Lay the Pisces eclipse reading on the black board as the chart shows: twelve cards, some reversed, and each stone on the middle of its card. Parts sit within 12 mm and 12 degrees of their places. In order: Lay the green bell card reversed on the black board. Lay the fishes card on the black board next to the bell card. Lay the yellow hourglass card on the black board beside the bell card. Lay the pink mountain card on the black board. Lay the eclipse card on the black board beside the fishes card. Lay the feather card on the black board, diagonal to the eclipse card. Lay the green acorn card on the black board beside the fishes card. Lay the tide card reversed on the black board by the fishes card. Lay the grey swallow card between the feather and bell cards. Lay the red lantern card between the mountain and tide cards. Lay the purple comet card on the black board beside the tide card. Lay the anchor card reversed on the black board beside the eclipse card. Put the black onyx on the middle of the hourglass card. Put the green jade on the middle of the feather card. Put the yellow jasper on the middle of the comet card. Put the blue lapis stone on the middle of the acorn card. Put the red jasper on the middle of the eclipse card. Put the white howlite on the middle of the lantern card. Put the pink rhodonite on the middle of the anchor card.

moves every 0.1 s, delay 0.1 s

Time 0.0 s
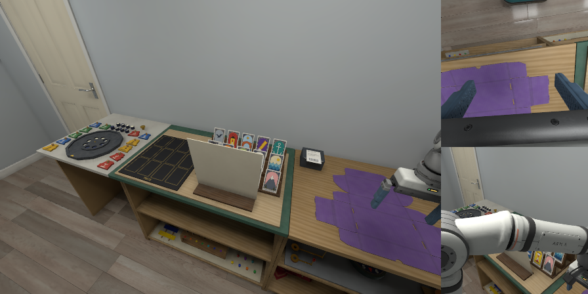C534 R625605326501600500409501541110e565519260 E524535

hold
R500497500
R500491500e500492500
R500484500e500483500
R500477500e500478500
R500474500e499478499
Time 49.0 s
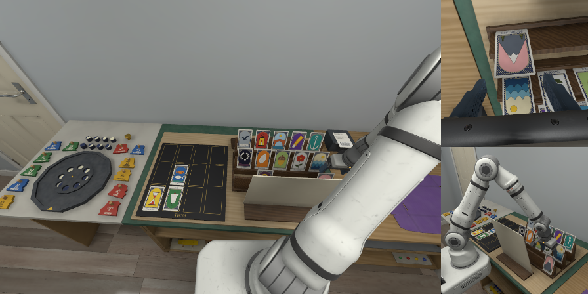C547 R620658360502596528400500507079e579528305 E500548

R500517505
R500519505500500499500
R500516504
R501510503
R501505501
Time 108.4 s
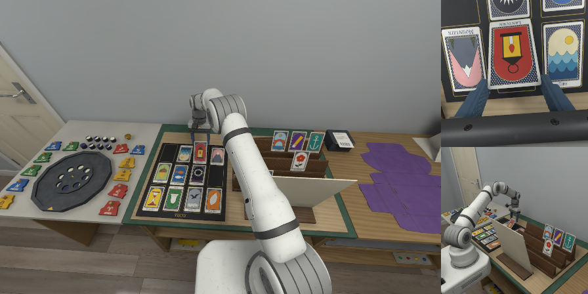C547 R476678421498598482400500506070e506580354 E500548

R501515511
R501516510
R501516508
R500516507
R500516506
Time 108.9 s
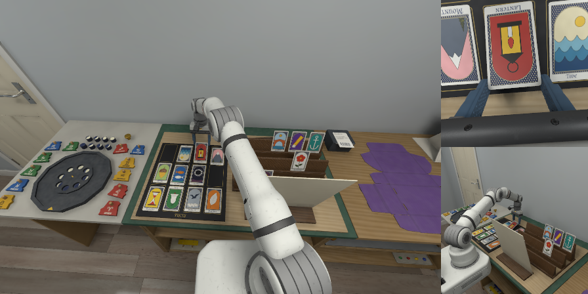C547 R477687427499598482400500506070e506592358 E500548

R500513504
R500508502
R500503501
hold
hold
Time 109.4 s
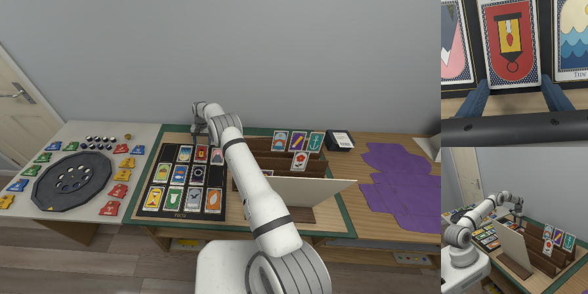C547 R477692429499598483400500506070e506597359 E500548

hold
R500500499500500500509
hold
hold
R500499500
hold
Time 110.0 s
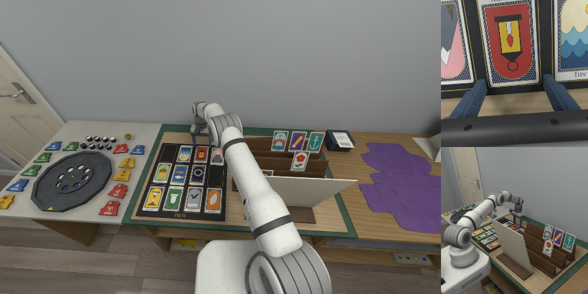C547 R477692429499598483400500506079e506597359 E500548

hold
R501498500
R501494500
R506486499501500500500
R513476498503500500500
R524467496505500500500
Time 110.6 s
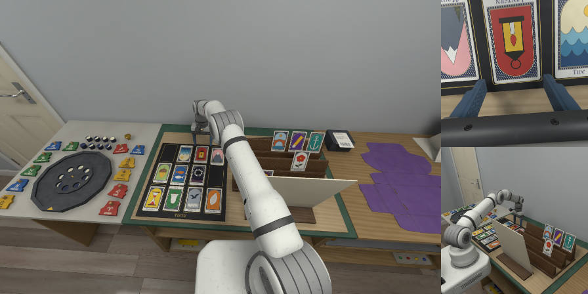C547 R480686428499599485400500506079e507589357 E500548

R534460495506500499500
R540457494507500499500
R543456494508500499500
R544456493509500500500
R545456493509500500500
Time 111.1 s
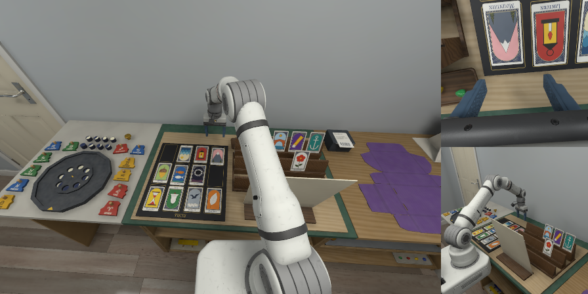C547 R501663425499600499400499506079e519558348 E500548

R547460493508500499500
R550467493509501499500
R553474493510501499500
R557480492511500499500
R560484491511500499500
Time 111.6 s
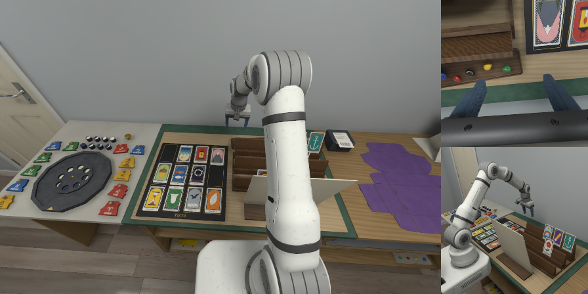C547 R529647421500598518400499507079e534538333 E500548

R561486491512500499500
R561486492512500499500
R560486491512500499500
R560486491512500499500
R560485491511500499500
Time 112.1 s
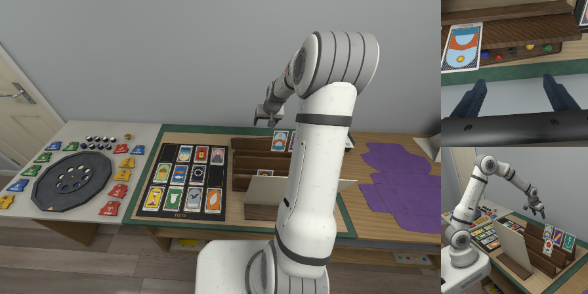C547 R562639416501592539400499506079e548529320 E500548

R561485491511500499500
R560486492512500499500
R557490492512500499500
R551497492510500499500
R540508495508500499500
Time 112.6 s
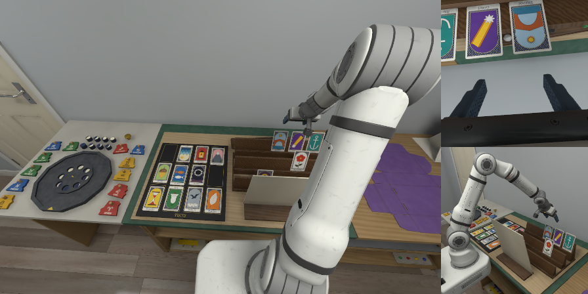C547 R593633411503582557400499506079e561526313 E500548

R526521497506500499500
R514526499
R505523500501500499500
R501515500
hold
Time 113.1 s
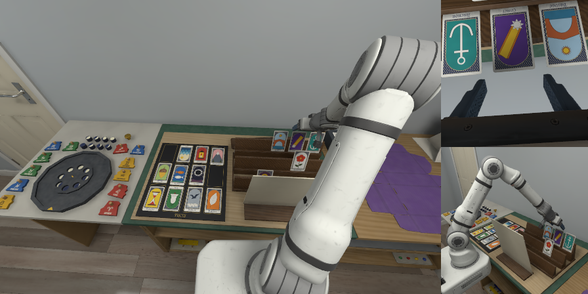C547 R601645410504579561400500506079e568531318 E500548

hold
hold
hold
R500505504
R500510507
R501515510501501500500
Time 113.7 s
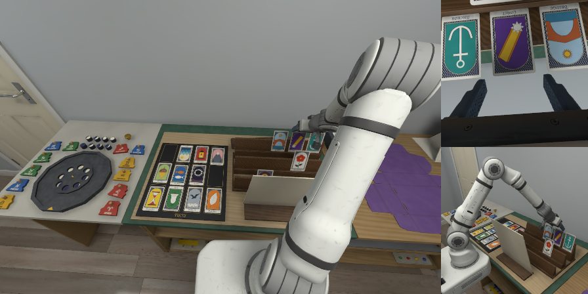C547 R601646411504579561400500506079e568533320 E500548

R501516511
R500513510
R500508508
R500504503
hold
